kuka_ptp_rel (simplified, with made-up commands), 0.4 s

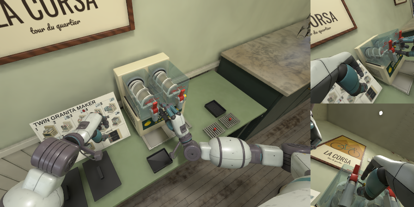R joints 42 50 -51 119 83 63 -53, 666 -182 272, 99 13 5, -3 -9 100, 13, tips 21 35 153, 23 82 155, 9 55 91. L joints 65 46 -31 129 50 -69 29, 663 104 304, 21 -25 -94, -83 46 -31, 12, tips 21 -36 153, 23 -81 155, 9 -54 93. Torso joints 433. Base. Camera 255 80 869, 58 -31 -75, -50 -86 -2

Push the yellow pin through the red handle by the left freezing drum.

R: PTP_REL {A1 -0.41, A2 2.70, A3 0.19, A4 -0.17, A5 0.22, A6 1.06, A7 2.52}
R: GRIP(10.1)
R: SET_thumb({thumb_x -0.1, thumb_y 3.4, thumb_z 0.0})
R: SET_index({index_x 0.0, index_y -2.3, index_z 0.0})
R: SET_middle({middle_x -1.0, middle_y -0.1, middle_z 1.1})
L: PTP_REL {A1 -0.21, A2 0.04, A3 -0.03, A4 -0.08, A5 -0.04, A6 0.19, A7 -0.07}
L: GRIP(11.4)
SET_torso({t1 1.1})
